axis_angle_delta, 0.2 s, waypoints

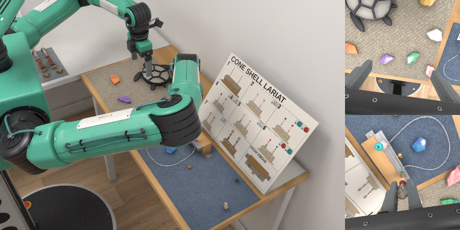R 581 -134 132, 0 -1 -100, -97 24 0, 17. L 516 110 197, 1 0 -100, 10 -100 0, 110. Base. Camera 148 -953 1025, 30 65 -70, 91 -42 1

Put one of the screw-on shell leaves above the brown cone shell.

right position: 0.2 0.2 0.0; rotation: 0.01 -0.02 -1.00 25.5; gripper: 0.0
left position: 0.0 0.1 0.0; rotation: -0.84 0.55 -0.03 0.1
base: 0.0 0.0 0.0
